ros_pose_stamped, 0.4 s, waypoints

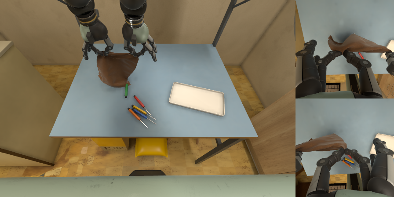R 609 41 222, 22 2 -98, -5 -100 -3, 0, tips 0 -9 146, 23 78 145, 0 5 146, -23 78 145. L 616 180 220, 19 -5 -98, -5 -100 4, 0, tips 0 3 144, 23 -77 145, 0 -13 145, -23 -77 145. Base. Camera 128 1 577, 57 -1 -82, -1 -100 0
right_pose: {position: {x: 0.6087, y: 0.0410, z: 0.2216}, orientation: {x: -0.993, y: 0.026, z: -0.111, w: 0.013}}
right_gripper: {position: 0.0000}
right_thumb: {thumb_x: 0.0000, thumb_y: -0.0089, thumb_z: 0.1457}
right_index: {index_x: 0.0230, index_y: 0.0776, index_z: 0.1452}
right_middle: {middle_x: 0.0000, middle_y: 0.0053, middle_z: 0.1460}
right_ring: {ring_x: -0.0230, ring_y: 0.0778, ring_z: 0.1453}
left_pose: {position: {x: 0.6156, y: 0.1796, z: 0.2203}, orientation: {x: 0.995, y: -0.024, z: 0.096, w: 0.024}}
left_gripper: {position: 0.0000}
left_thumb: {thumb_x: 0.0000, thumb_y: 0.0035, thumb_z: 0.1440}
left_index: {index_x: 0.0230, index_y: -0.0773, index_z: 0.1454}
left_middle: {middle_x: 0.0000, middle_y: -0.0133, middle_z: 0.1448}
left_ring: {ring_x: -0.0230, ring_y: -0.0775, ring_z: 0.1450}
base: {forward: 0.0000, left: 0.0000, turn_left: 0.000}

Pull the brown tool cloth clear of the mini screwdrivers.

right_pose: {position: {x: 0.6150, y: 0.0677, z: 0.2218}, orientation: {x: -0.993, y: 0.026, z: -0.111, w: 0.014}}
right_thumb: {thumb_x: 0.0000, thumb_y: 0.0198, thumb_z: 0.1281}
right_index: {index_x: 0.0230, index_y: 0.0776, index_z: 0.1453}
right_middle: {middle_x: 0.0000, middle_y: -0.0323, middle_z: 0.1183}
right_ring: {ring_x: -0.0230, ring_y: 0.0784, ring_z: 0.1451}
left_pose: {position: {x: 0.6211, y: 0.2058, z: 0.2212}, orientation: {x: 0.995, y: -0.024, z: 0.096, w: 0.023}}
left_thumb: {thumb_x: 0.0000, thumb_y: -0.0202, thumb_z: 0.1285}
left_index: {index_x: 0.0230, index_y: -0.0772, index_z: 0.1454}
left_middle: {middle_x: 0.0000, middle_y: 0.0217, middle_z: 0.1235}
left_ring: {ring_x: -0.0230, ring_y: -0.0779, ring_z: 0.1450}
base: {forward: 0.0000, left: 0.0001, turn_left: 0.000}
